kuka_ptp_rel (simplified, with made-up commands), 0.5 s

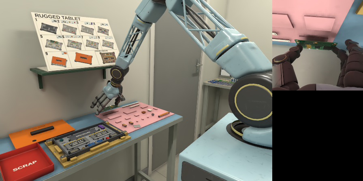R joints 11 43 4 101 -36 6 -60, 874 -124 76, 51 -10 -85, 10 99 -5, 100, tips 0 -63 176, 30 96 175, 0 61 178, -30 97 176. Torso joints 479. Base. Camera -9 570 461, 66 -71 -25, -73 -68 0

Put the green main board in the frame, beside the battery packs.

PTP_REL {A1 -6.11, A2 -3.67, A3 2.31, A4 2.64, A5 2.70, A6 9.75, A7 3.21}
GRIP(87.5)
SET_index({index_x 0.0, index_y -2.6, index_z 1.0})
